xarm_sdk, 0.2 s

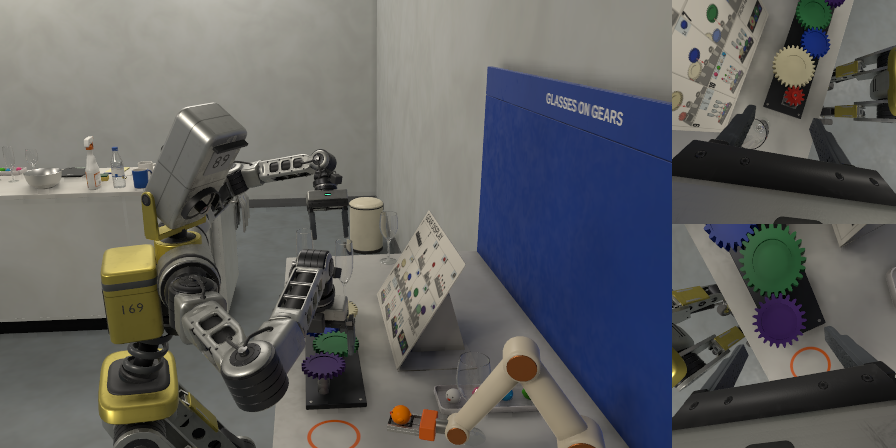R 301 -235 140, 12 23 -97, 89 -46 0, 107. L 448 189 231, -7 -50 -86, -99 14 0, 76. Base. Camera 5 -1307 769, 28 91 -31, 95 -30 -2
right.set_servo_cartesian([301.1, -234.6, 139.5, 179.9, -14.8, 62.8])
right.set_gripper_position(830)
left.set_servo_cartesian([448.1, 188.9, 230.9, 179.9, -30.2, -97.8])
left.set_gripper_position(587)
base.move(0.0, 0.0, 0.0)

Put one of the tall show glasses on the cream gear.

right.set_servo_cartesian([300.9, -236.3, 141.5, 179.9, -14.7, 62.9])
left.set_servo_cartesian([481.1, 218.0, 232.9, 180.0, -30.0, -97.8])
base.move(-0.2, -0.1, 0.0)
